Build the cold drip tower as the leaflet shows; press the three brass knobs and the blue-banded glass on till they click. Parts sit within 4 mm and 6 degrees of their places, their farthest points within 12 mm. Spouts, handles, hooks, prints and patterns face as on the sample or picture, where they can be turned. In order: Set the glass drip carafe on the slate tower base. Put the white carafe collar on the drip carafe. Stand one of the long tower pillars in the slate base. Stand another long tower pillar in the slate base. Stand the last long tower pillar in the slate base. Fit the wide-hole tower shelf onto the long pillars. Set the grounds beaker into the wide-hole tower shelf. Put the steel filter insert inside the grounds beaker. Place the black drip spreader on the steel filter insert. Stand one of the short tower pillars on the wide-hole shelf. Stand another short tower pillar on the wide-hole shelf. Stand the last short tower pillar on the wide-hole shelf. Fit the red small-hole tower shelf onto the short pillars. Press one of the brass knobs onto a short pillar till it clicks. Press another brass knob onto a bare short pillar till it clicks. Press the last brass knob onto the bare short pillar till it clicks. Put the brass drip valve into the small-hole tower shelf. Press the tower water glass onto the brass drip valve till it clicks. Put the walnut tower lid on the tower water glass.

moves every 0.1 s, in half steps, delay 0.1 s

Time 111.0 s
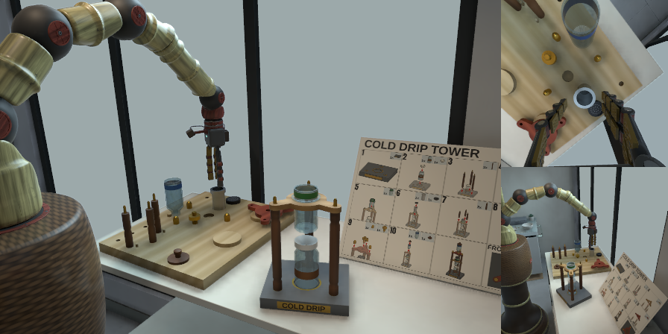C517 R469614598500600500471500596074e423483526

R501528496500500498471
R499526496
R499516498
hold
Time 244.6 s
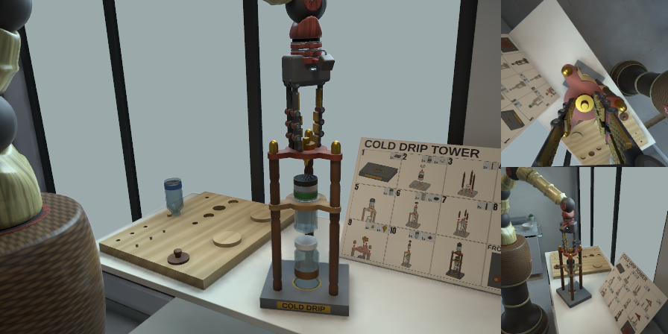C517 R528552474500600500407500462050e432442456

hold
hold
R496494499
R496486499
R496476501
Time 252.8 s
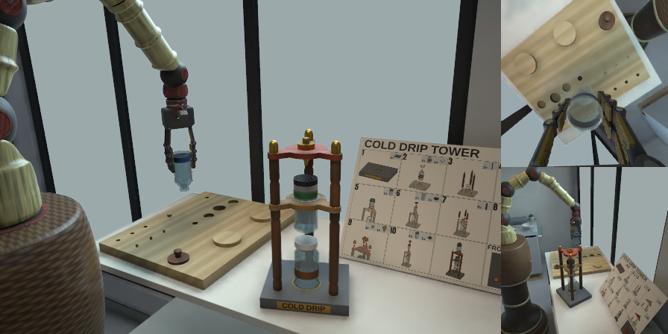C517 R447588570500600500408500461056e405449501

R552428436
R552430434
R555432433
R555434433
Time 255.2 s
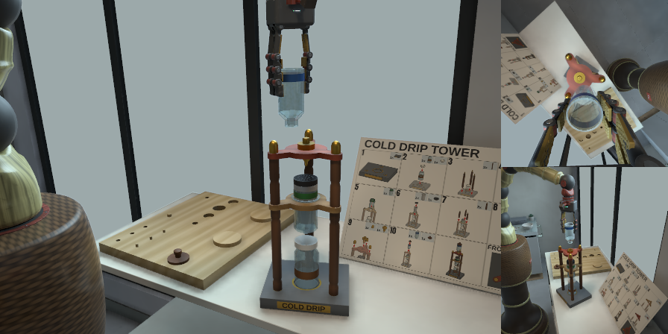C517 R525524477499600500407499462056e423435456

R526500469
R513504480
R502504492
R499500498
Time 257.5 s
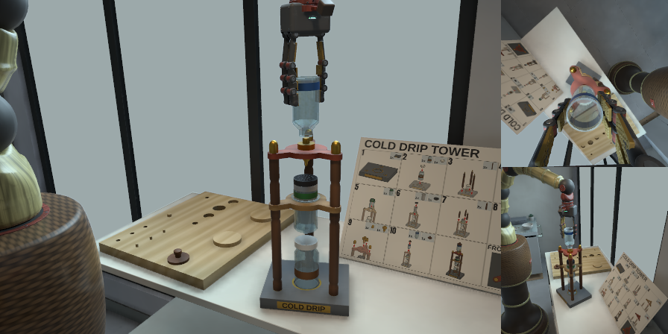C517 R528529474500600499407500462056e426437455

R496512501
R496512501
R496512499
R496512499
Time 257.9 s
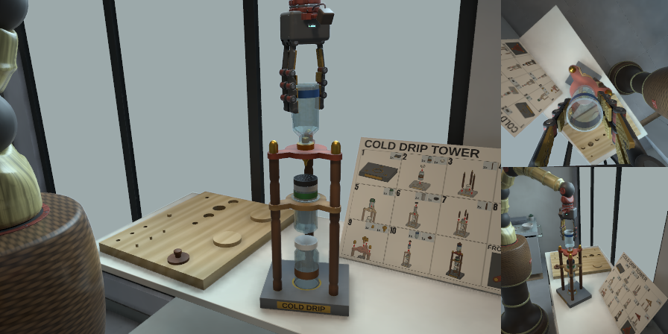C517 R528532474500600500407500462056e427437455

R496518499
R498524500
R498528501
hold
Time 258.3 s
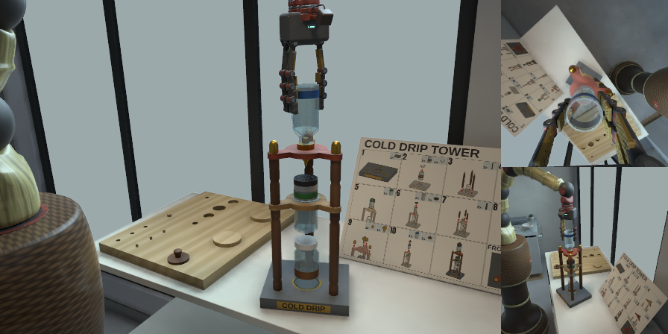C517 R528532474501600500407500462056e428438455

hold
R496518499
R496510499
R496508499
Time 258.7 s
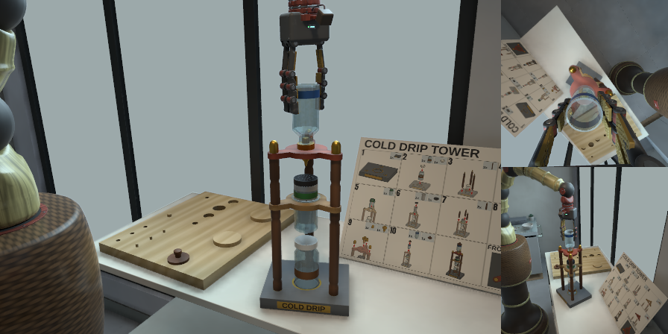C517 R528532474500600499407500462056e428438456

hold
hold
R494502499
R494500499500500500516
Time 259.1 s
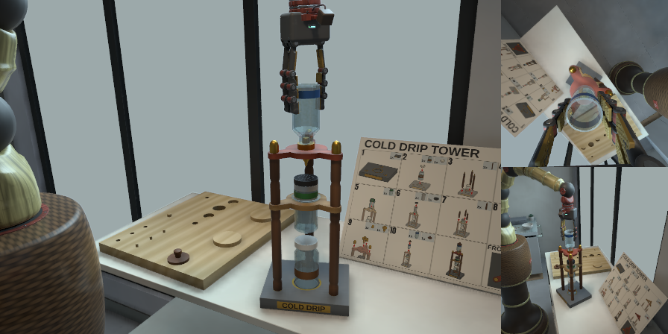C517 R528532474500600499407500462056e427438455

R496498499
hold
hold
hold
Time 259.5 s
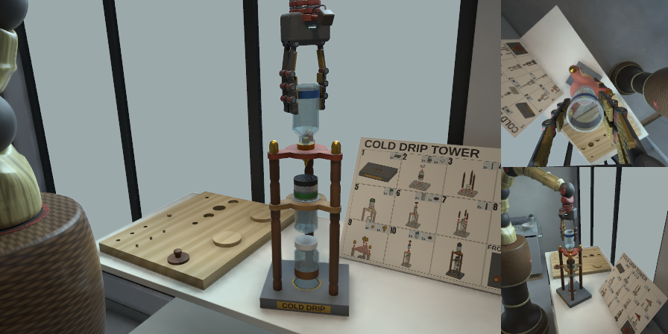C517 R528533474500600499407500462066e427438455

hold
hold
R494494501
R496488501
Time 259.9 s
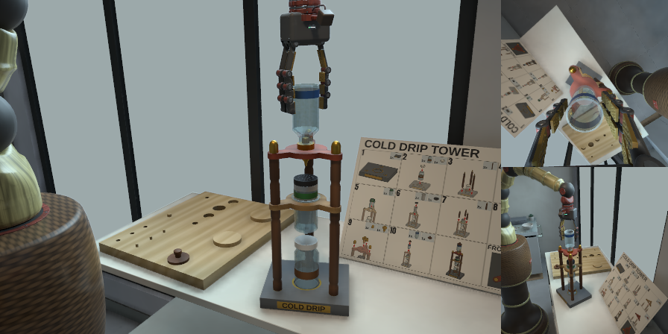C517 R528532474500600499407500462072e427437455

R496476501
R496462499
R496444501
R491430502500500500470
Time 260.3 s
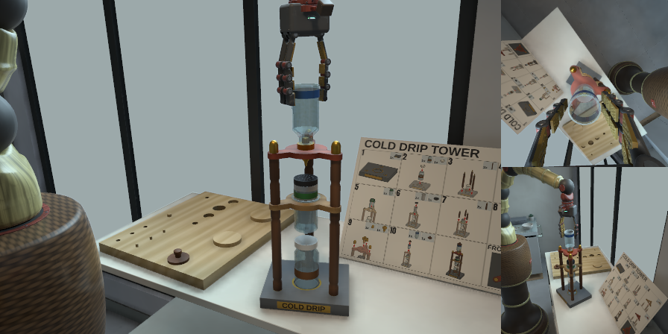C517 R528525474500600499407500462072e425436455

R483428504
R473436508
R461458516
R448482523
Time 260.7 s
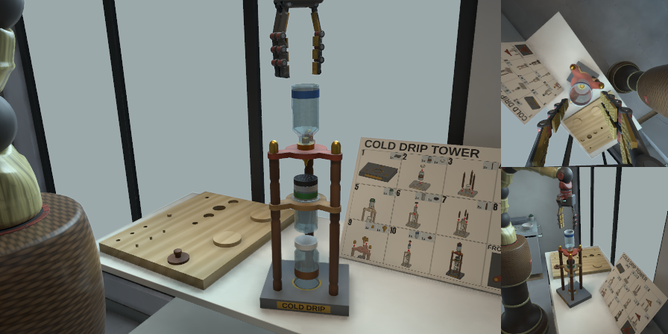C517 R523512476501600499407500462062e419432455

R434508528
R425528530
R421548531
R421560531501500502500
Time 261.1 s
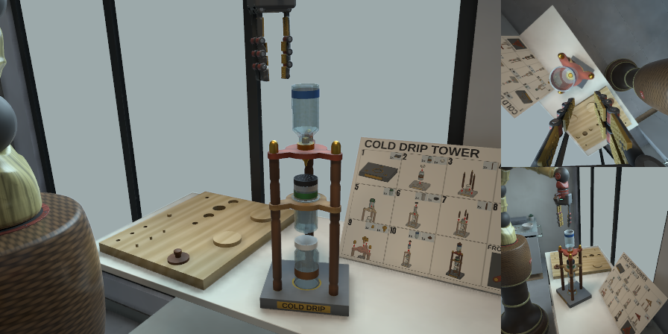C517 R508519483501600499407501462042e408428455

R426570528
R430574529
R434576528
R434578526
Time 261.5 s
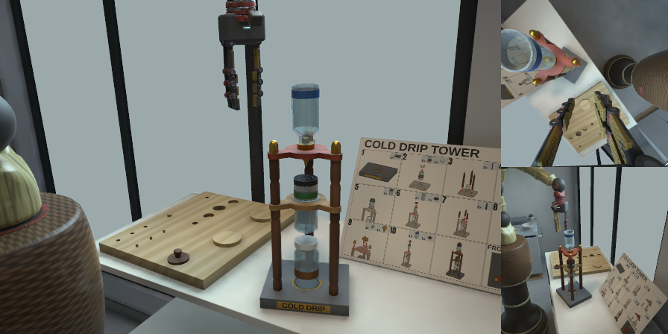C517 R492535489500600500407500462042e401428456

R437580524
R439582523
R442582521
R442584521
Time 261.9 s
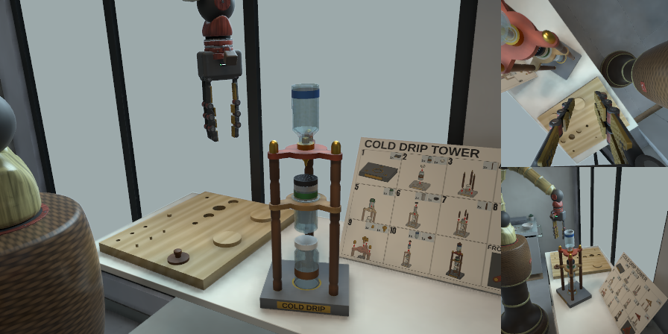C517 R479554495500600499407500462042e399429458

R444586522
R446586520
R448588521
R448588519
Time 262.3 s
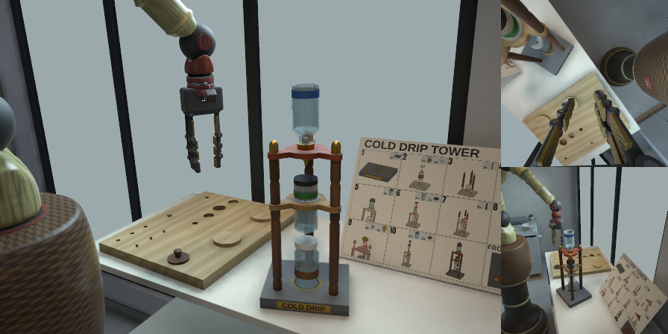C517 R466577501500600499407500462042e402433462

R449588517
R451590517
R453592518
R453592518
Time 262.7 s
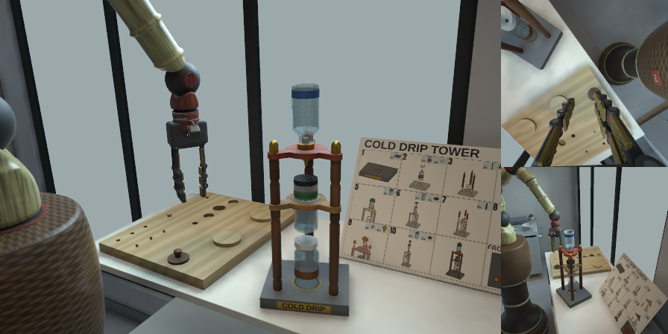C517 R457595505500600499407499462042e408440471

R455590516
R460588515
R464582512
R471572510
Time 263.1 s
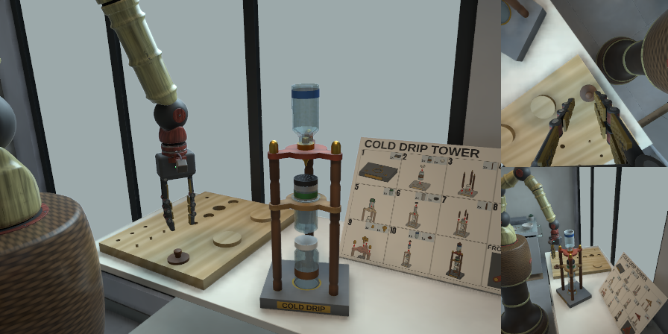C517 R448615509500600499407499462042e415450481

R482554506
R489538502
R494520499
R498508500
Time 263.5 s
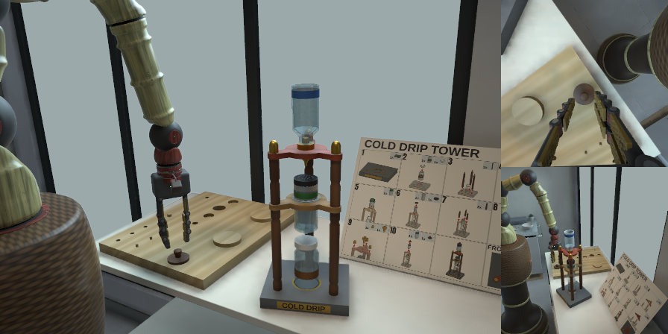C517 R445625510500600500407500462042e418457486

R499500498
hold
hold
hold
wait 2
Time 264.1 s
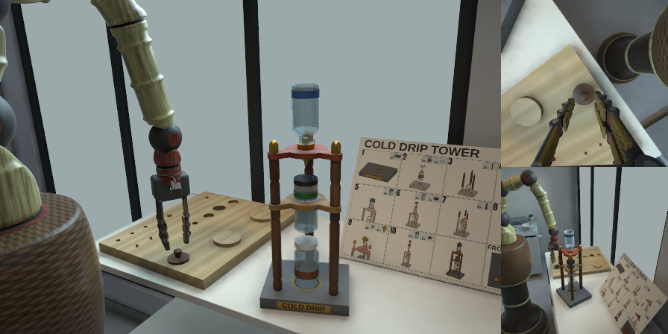C517 R445625510500600500407500462042e418457487

R503498495
hold
hold
hold
R500504498
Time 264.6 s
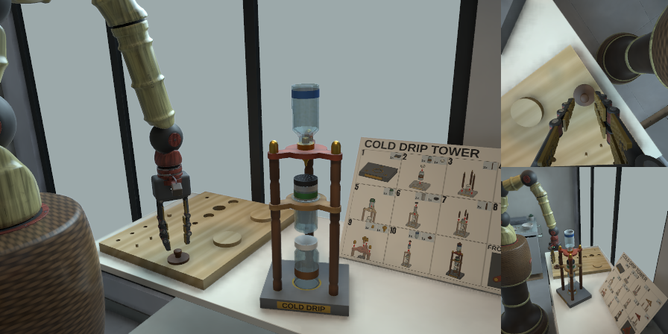C517 R445625509500600500407500462042e419457486

R500514498
R501526496
R501530496500500500471
R500524498
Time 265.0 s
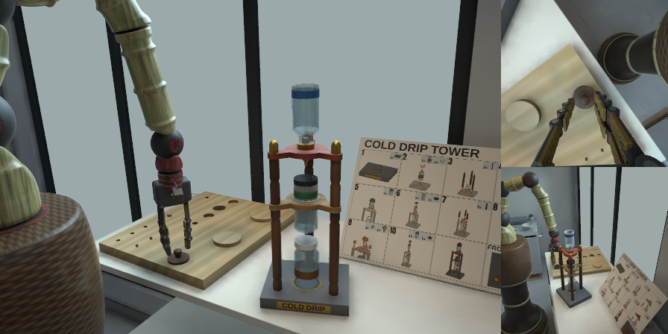C517 R446631509499600500407499462042e422462489

R500516498
hold
hold
R499496498
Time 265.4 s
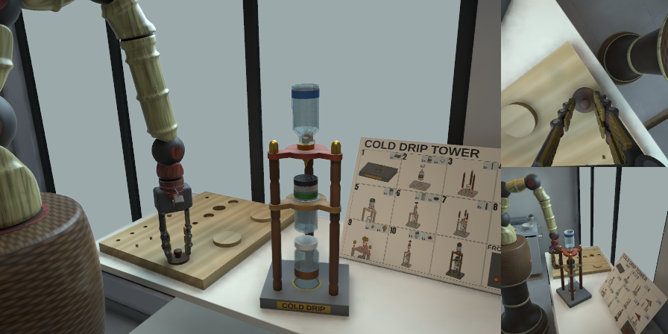C517 R446633509500600500407500462033e423464490

R499498498500500500476
hold
hold
hold
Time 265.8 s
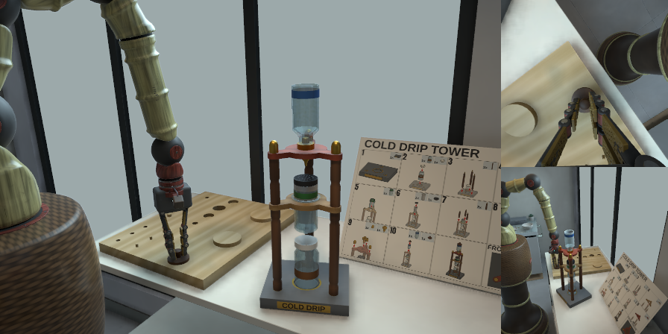C517 R446633509500600500408500462019e423464490

hold
hold
R500496498
R500490498
R500478498
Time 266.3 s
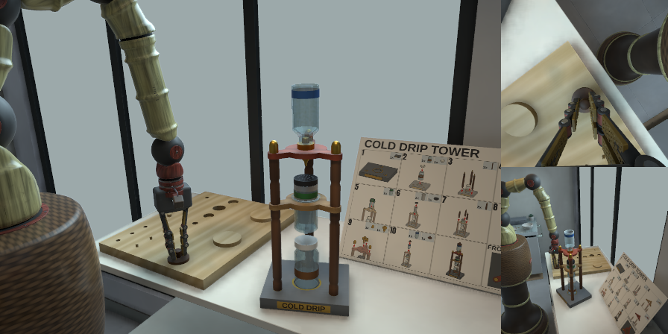C517 R446633509500600500408500462019e423463490

R501462496
R503442495
R507426496
R510410494
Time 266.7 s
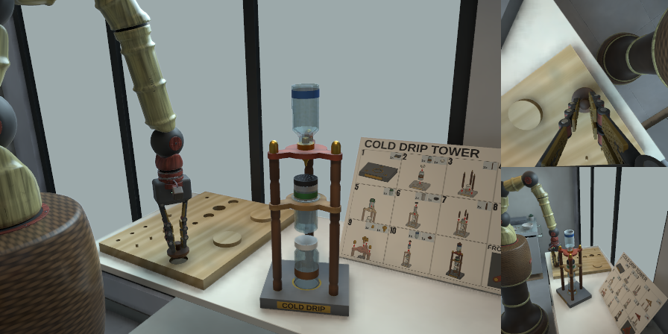C517 R446623509500600500408500462019e417454484

R514402493500500500500
R519398490
R523396489
R527396488
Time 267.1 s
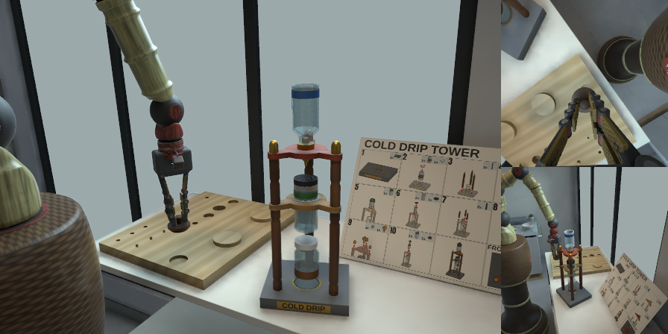C517 R450602508501600501408501462019e407441473

R529398488
R532398487
R535398483
R539400482
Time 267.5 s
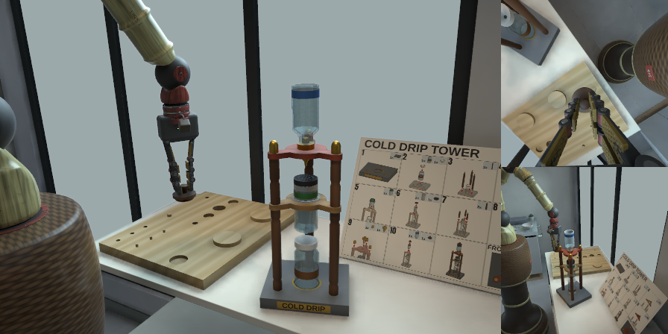C517 R456580505500600500408500462019e397432463

R541402483
R543404481
R546406480
R551408477
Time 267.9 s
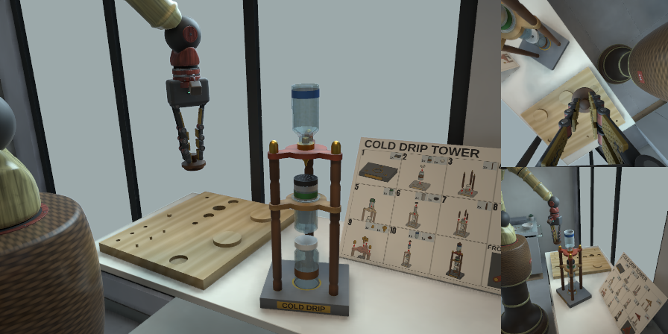C517 R465559501500600500408500462019e392428457

R553408475
R555412474
R557414474
R562418473
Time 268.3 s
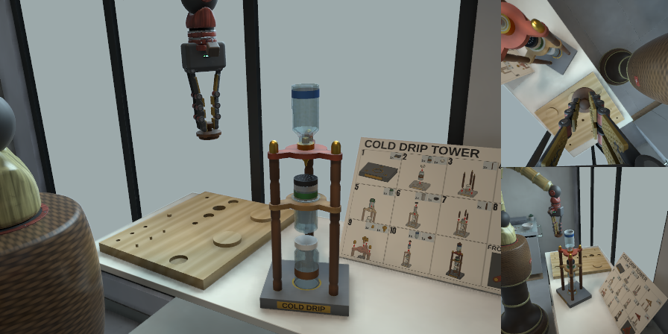C517 R477540496500600500408500462019e392426454

R564420472
R569426469
R571430467
R574434466
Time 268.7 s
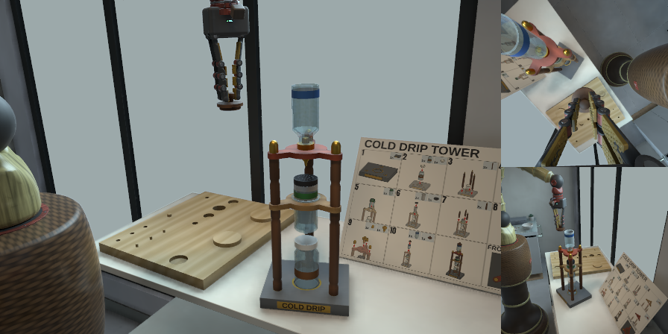C517 R493522489499600500407500462019e398426454

R576438464
R580446463
R582454464
R580464463
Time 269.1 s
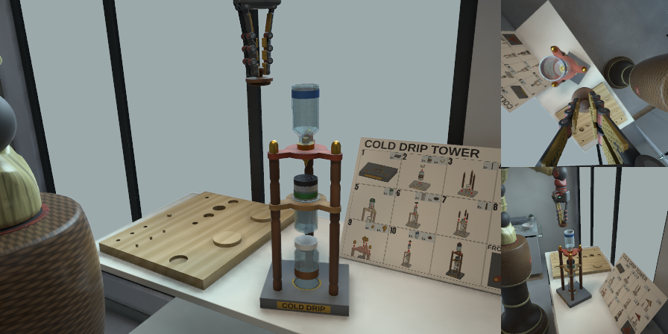C517 R509511482499600500407499462019e411428455

R576474466
R560490471
R544502479
R525508487
